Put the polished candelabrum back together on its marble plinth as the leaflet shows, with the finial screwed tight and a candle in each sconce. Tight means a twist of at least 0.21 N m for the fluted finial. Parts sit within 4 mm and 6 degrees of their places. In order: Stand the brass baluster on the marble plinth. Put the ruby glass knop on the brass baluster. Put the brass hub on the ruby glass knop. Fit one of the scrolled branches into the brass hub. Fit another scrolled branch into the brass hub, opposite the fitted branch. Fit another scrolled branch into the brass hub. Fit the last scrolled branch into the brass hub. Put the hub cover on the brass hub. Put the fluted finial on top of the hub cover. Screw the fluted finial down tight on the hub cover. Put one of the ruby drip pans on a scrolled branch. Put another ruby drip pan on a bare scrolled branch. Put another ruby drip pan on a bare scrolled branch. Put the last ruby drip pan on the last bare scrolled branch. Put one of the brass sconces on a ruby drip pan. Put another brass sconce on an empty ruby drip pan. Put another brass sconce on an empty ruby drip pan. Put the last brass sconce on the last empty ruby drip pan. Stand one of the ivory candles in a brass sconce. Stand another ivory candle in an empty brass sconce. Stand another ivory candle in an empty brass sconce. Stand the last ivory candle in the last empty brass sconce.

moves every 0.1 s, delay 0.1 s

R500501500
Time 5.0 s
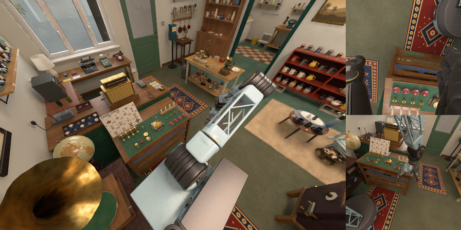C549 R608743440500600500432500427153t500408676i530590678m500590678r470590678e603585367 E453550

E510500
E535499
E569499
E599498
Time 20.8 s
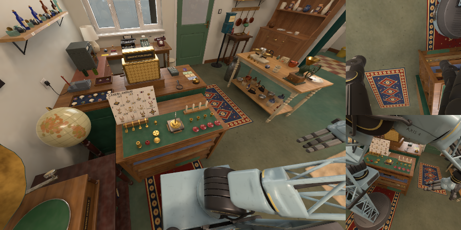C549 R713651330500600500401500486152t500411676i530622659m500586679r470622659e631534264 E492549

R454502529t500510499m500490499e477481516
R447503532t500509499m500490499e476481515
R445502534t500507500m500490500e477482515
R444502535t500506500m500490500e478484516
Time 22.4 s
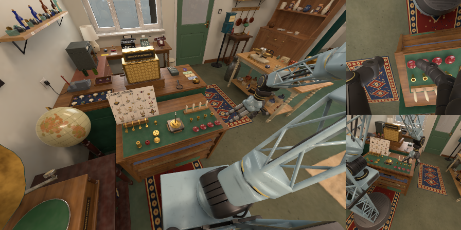C549 R620654381500600499401500488062t500450676i530623659m500535678r470623659e596515293 E492549

R436504514t500512500e479494510
R436504511t500512500e479494509
R435504508t500506499i500501499m500489497r500501499e479494509
R435505505t500501500i500502498m500500501r500502498e479495508
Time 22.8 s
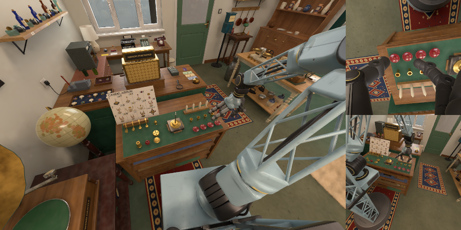C549 R593655387500600499401500488045t500463676i530623659m500531678r470623659e588513299 E492549

R435505503t500502500m500502500e478495508
R435505500500501500500t500503500i500503497m500505501r500503497e478496507
R435505498e479496507
R435506495e480497508
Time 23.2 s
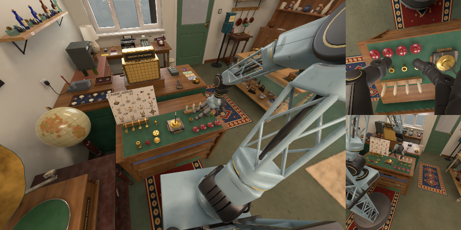C549 R565657388501600500401501489043t500465676i530622659m500531678r470622659e578512303 E492549

R435506494i500504496r500504496e481498509
R435506494
R435507493
R437508492
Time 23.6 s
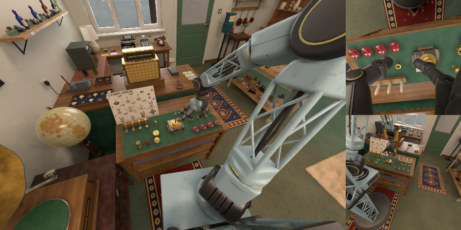C549 R537659385501600500401501489042t500466676i530622659m500531678r470622659e570512309 E492549

R439509492500501502500
R440509492
R441509491
R442510489
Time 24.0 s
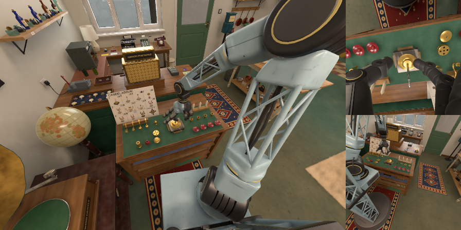C549 R511662382500600500400500490042t500466676i530622659m500531678r470622659e561514318 E492549

R443512488e479508522
R443513488e477509522
R443514487e473510521
R444515485501501500500e470510520
